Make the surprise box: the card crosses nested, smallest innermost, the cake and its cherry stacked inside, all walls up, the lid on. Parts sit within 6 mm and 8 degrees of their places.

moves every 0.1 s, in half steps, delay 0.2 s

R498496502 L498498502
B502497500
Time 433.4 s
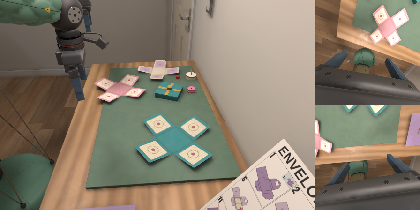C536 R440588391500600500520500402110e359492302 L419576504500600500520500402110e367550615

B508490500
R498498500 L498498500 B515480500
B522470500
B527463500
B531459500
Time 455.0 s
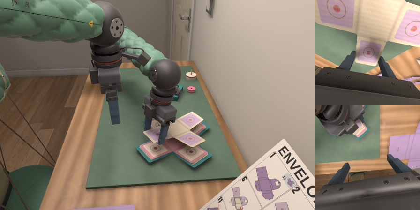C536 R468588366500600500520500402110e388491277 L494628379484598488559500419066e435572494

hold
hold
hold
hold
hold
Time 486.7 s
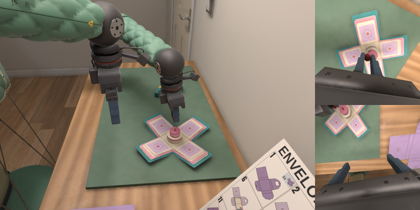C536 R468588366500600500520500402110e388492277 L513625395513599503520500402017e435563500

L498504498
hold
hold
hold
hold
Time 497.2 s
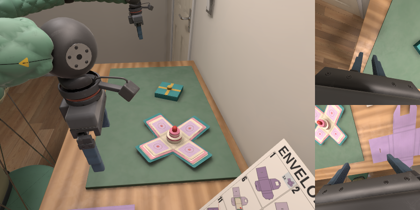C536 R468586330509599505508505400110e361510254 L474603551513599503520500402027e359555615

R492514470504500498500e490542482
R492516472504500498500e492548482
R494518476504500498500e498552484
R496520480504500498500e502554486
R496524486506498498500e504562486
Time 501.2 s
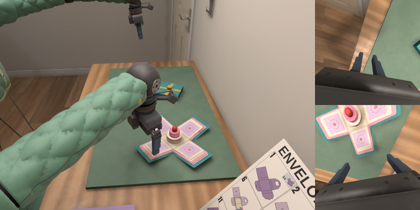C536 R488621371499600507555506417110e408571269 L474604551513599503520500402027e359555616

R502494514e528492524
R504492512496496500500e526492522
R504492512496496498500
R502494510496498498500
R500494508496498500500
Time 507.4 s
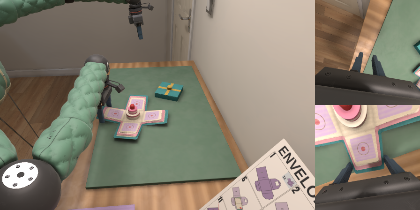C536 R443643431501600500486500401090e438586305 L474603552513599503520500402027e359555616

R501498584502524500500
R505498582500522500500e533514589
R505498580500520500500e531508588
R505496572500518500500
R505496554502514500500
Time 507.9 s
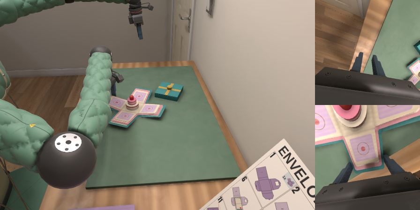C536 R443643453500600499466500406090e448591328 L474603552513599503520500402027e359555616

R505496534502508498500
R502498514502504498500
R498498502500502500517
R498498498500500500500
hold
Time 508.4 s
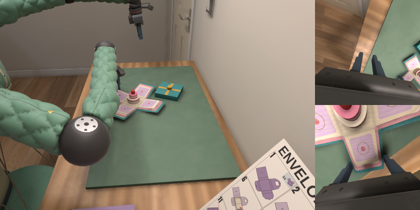C536 R444643466501600500456500410090e452592341 L474603552513599503520500402027e359555615

hold
hold
hold
hold
hold
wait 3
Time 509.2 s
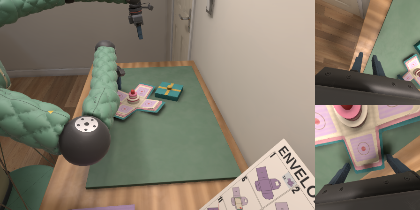C536 R444643466501600500456500410107e452592341 L474603552513599503520500402027e359555616

hold
R500496496
hold
R500498496
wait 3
Le512488494
Le512468492
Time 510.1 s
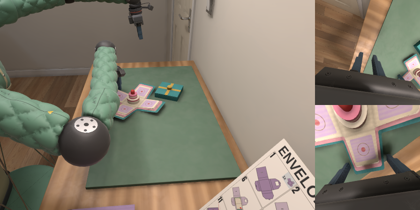C536 R444643466501600500456500410107e452592340 L474603552513599503520500402027e359555616

R498496498 Le510458492
L498496496e510464492
Le512458490
Le510458490
Le512460488
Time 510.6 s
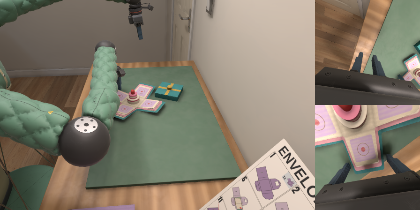C536 R444643466501600500456500410107e452592340 L474603552513599503520500402027e358547615

Le514468488
hold
hold
hold
Re502494504
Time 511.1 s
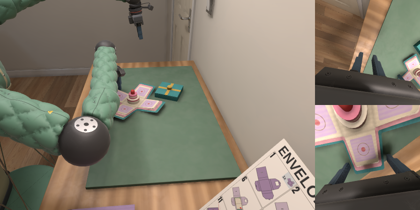C536 R444643466501600500456500410107e452592341 L474603552513599503520500402027e358538614

Re508470504
Re512452504 L498496498
Re512448506
hold
hold
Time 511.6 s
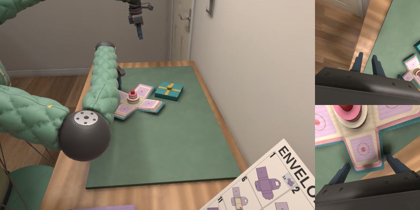C536 R444643466501600500456500410107e453586341 L474603552513599503520500402027e358538614

hold
hold
hold
R498480498e502492504 L490500482498496498500
R498460498e504480504 L481504462494490496500
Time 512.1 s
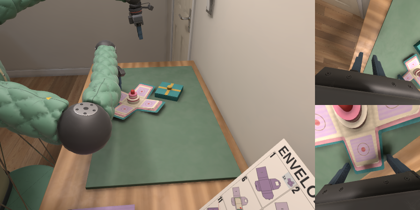C536 R444643466501600500456500410107e454582341 L474603552513599503520500402027e358538614

R502430496e506464502 L467510433488484494500e504508500
R510412492502498500460e504460494 L455518409482478494500e504514500
R538418481512484502460e493470464 L446520391478476492500e506518500
R566444471522468502460 L444520387478474490500e510520498
R589472459530458502460 L444522383478472490500e512520498
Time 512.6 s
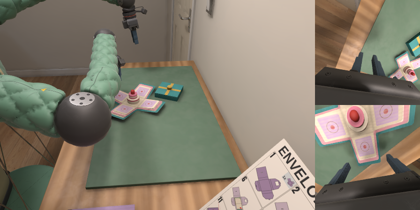C536 R447627465500600503460503409086e454573337 L466607534518598493534487407027e356539615

R601488452534454501461 L444524383476472492500e516522496
R607496450536454501500 L444524383476472492500e520526496
R607494452536452501500 L444522385476472490500e526526492
R603494452534452501500 L444520385476472490500e536524483
R601494450534452499500 L444522389476472490500e542524479
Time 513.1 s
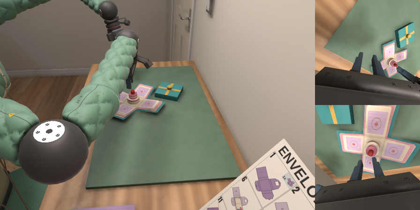C536 R473623454492595530497530405028e445578315 L452614505530593480554466423027e359544614

R601494450534454499500 L446522389476472490500
R601494450534452499500 L444522387476472490500
R593502453532454502500 L448526395478474492500
R579514461530458502500 L455532409480476492500
R552536473520474500500 L469548436486484494500
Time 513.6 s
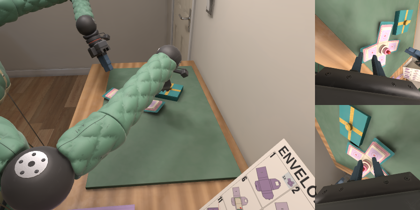C536 R496622442476584548530554421028e441585310 L440619480542586472566450444027e368549610

R522554490e502526518 L484560470e526552484
R504554498500498498500e502524516 L490558492e510538492
R500540500 L494544498e506528498
R496522502 L496524500
L498508500
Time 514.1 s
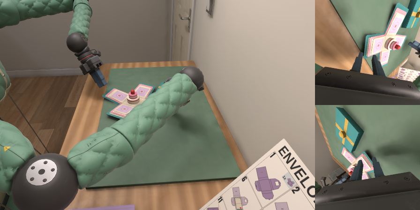C536 R506634437467578553541562434028e440594313 L434634468547583469569444454027e377564605

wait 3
R498498500
L500498502
R496498502
hold
hold
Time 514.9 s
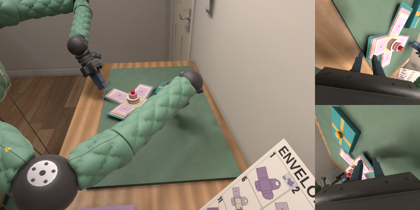C536 R506635437468578553541562433028e440594313 L435635468547583469569444454027e378565604

hold
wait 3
R492506504 L506510496498500500500
R486514508 L514522494
R482518512 L518524492
R482514514 L516516490
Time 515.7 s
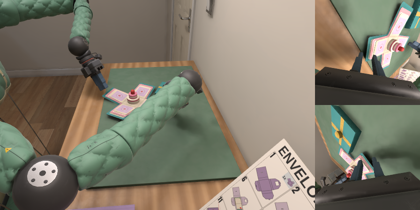C536 R505637438468578553541562433028e440594313 L436636468547582469569443455027e378565604

R482506512 L516506490500498500500
R482500510 L514500492
R484494506 L510494492
R486490506 L508490494
R490482504 L506482496
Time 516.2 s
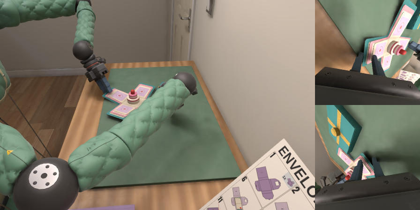C536 R501639441468578553541562433028e439596313 L441640466547583469569444455027e382568601

R490476504 L506476498
R486468506 L510470496e512478490
R480464508 L516464492
R476460512 L522460488
R470460514 L526462486
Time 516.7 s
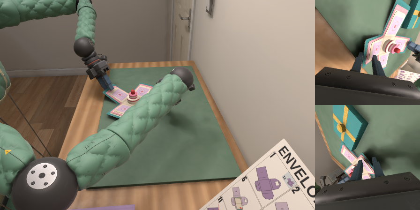C536 R499634442468578553541562433028e440595312 L443635464547583469569444455027e383565600

R462462519504500502500 L532462481498500494500
R458464521510500506500e500502502 L538464479492500488500
R456468521520500514500 L540468479484500474500
R454472521530500520500 L538472481475500462500
R452482521538500525500 L536482481469500454500
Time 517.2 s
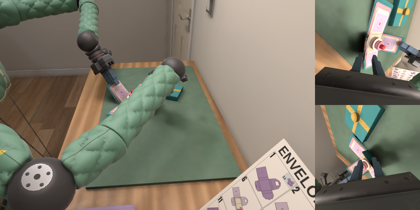C536 R490625447466575557540566436028e439593311 L452625460552579466566438457027e387561597

R456486519542500525500 L536484483467500453500
R470492512532500519500 L526492488477500464500e474588506
R482496506520500512500 L514496494488500478500e484554502
R488496504512500508500 L506498492492500486500e490546498
R488500504510500506500 L504500490492502490500e478586494
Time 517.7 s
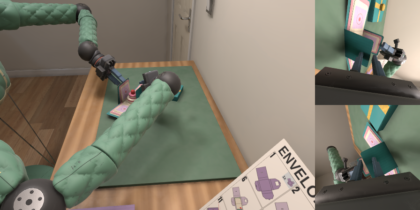C536 R481622451454548575525588459028e433606307 L460622456573548452541413474027e380581601

R490500504508500506500 L506498494494500490500e468616489
R490498504508500506500 L506498498494500490500e458630483
R490498504510500506500 L506498496494500490500e456632475
R490498504510500506500 L506500498494500490500e451636467
R488500504510500506500 L508500498494498490500e449636459
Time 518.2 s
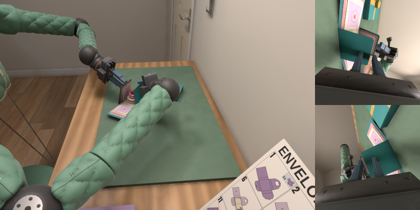C536 R479622451452539578520592466028e430610307 L462622454576539449533408479027e374602599

R488500506510500506500 L508502498494498490500e445636449
R492500502506500502500 L502500502e459596461
R502496498498500498500 L494498504500500500500e482538484
R518492492486500492500 L480492510508500510500e508480510
R534492485474500484500 L464492517514500522500e524444524
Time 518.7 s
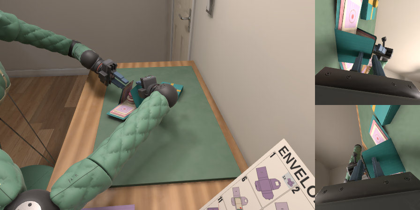C536 R477623452451532581517595473028e428615307 L464623454579533448527405482027e361634589

R548500479470500480500 L450500525521500534500
R554508475468500481500 L442510527525500538500
R554518475470500482500e530454522 L444520527527500538500
R546524477474500484500e526462522 L450526523523500536500
R534512477482500488500 L460512521514500524500
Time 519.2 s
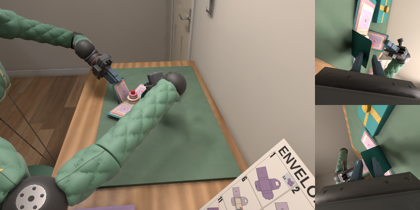C536 R489624447457558570530582451028e435602309 L452624460566561457551421467027e367619596

R522490474 L466488519508502512500
R509470458496508498500 L477468536504512504500
R501464436496518500500 L485464558504524502500
R483476420492532498500 L505478580506538502500
R463496417488542498500 L527496588506550502500
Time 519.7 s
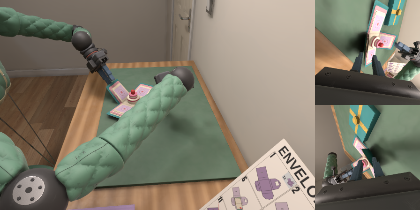C536 R495624439463566565532575442028e436597307 L445623467557571459558430458027e366612599

R451510419486550500500e426468399 L545510585508556504500e465434543
R445514429486552500500 L555516577508558504500e494448520
R439518439486552500500 L563516563508558504500
R427524457486550500500 L573520545506556504500
R420524477488548498500 L580522523506552504500
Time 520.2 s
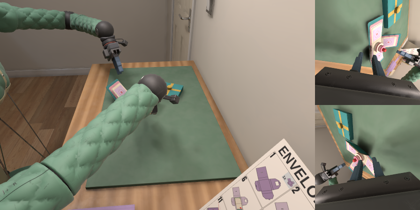C536 R485624419491574567506568427028e418589281 L455624487532576443534435432027e354595613

R414526499488544498500 L586528503508548502500
R412526513488540500500 L588528487508544502500
R416528519490536500500 L586526481508542502500
R422526521490534500500 L580524479506538502500
R438520517494528500500 L562520483504528500500
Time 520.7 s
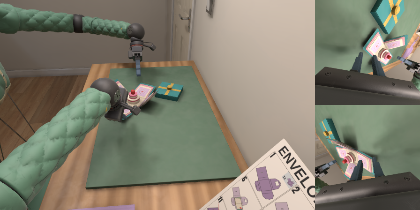C536 R462632417518581556474559424028e405585269 L479632490501580440500440420027e377598598

R456510515496520500500e514512514 L542512489504520500500
R476502506 L518504498
R490498504498502500500
L498498502500500498500
hold
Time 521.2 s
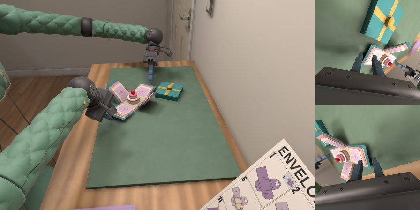C536 R453635419526583550463556426028e406587270 L489635487491581443488442419027e388598589

hold
hold
hold
hold
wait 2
L496498502
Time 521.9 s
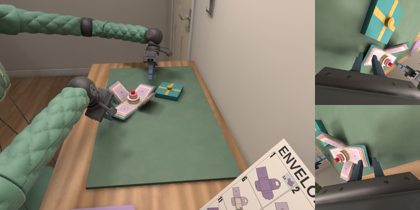C536 R453635419526583550463556426028e406587270 L489635487492581443488442420027e388598589

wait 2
L498496502
hold
R498498504 L498498500
R500506508 L498510492
R504516514 L498520484
R506520518 L498522480
R508516520 L496514482e512506486
R508506520 L492506482500498500500
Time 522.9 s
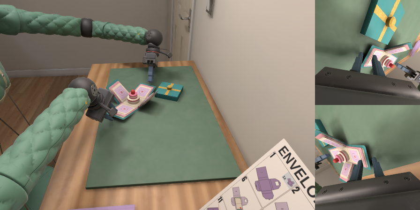C536 R454638421526583550463556426028e408589272 L489638485491581443488442420027e389600587

R504498518 L490498484
R502492516 L488494486
R502490512 L490488490
R504484510 L494482492
R502476508 L494476492
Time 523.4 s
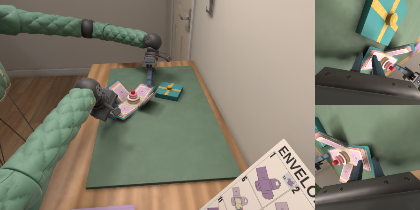C536 R456639425526583550463556426028e411591275 L487639481492581443489442419027e389600587

R504468512 L492470490
R506464518 L490464486
R508462526 L486462478
R510462530 L484462472
R517462536504500498500 L479462466494500500500
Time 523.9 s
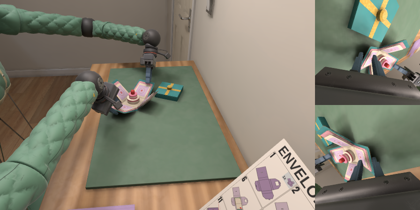C536 R457634428526583550463556426028e414590278 L486634478492582443489442419027e390598587

R519464542512500494500e524502524 L477462462488500502500
R519468542528500486500 L475468460472500504500
R517470542542500479500 L477470460458500507500
R517478542550500475500 L475480460446500507500
R517484542554500473500 L475486460442500507500
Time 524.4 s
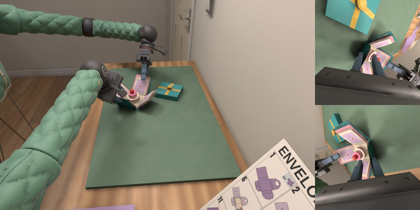C536 R463624438531574560467567434028e417592282 L481624468490573432490432428027e390602586

R517494538548500475500 L477496464446500507500
R515500534542500479500 L482500470454500507500e476578474
R510504526530500484500 L486502478468500505500e484558476
R504504516518500490500 L490502486480500502500
R498498504506500496500 L494498496494500500500
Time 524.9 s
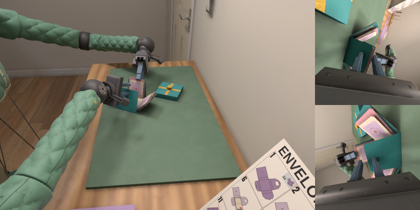C536 R467622447542537583483593467028e409609281 L476622459487537408495407463027e382622583

R492494492496500502500 L502494510504500500500
R486492476482500508500 L510492526518500498500
R477494462470500514500 L519496540532500495500
R473502452462500519500 L525502552542500493500
R469514448458500521500e518428486 L527512558544500493500
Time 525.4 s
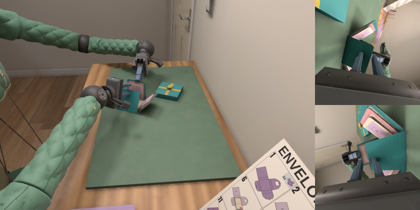C536 R466622446542537583483593467028e409607280 L476622459487537408495407463027e382621583

R471524450460500521500e518444498 L525520554540500493500
R475524456464500519500 L521524546534500495500
R479504464478500510500 L511512534520500498500
R483478468492500506540 L506488524508500498500
R491468462504502516540 L504470528
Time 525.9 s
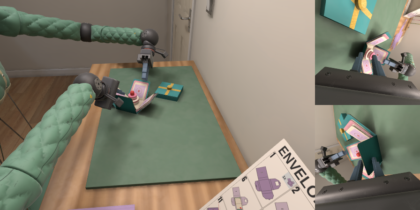C536 R460627433532570564468572438028e411589275 L483627473489568427491427433027e388604587

R505472460511504532540 L511458532504498500511
R525490464517508550540 L522468524516488500500
R540508473521510562540 L534484507530478500500e534444489
R548518477523510568540 L542494493538472499500
R546514479523508566527 L544496487540472499500
